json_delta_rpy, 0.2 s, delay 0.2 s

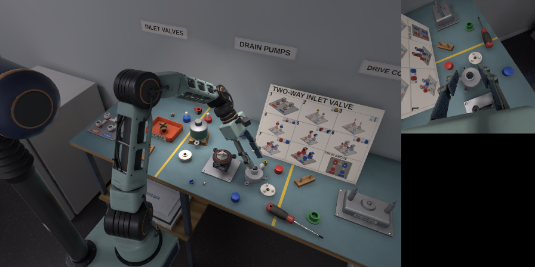R 472 -227 108, -9 -62 -78, -99 14 0, 56. Base. Camera -224 -368 868, 65 35 -68, 45 -89 -2

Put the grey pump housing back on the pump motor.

{"arm": {"position": {"x": 0.3, "y": -0.5, "z": -4.9}}}
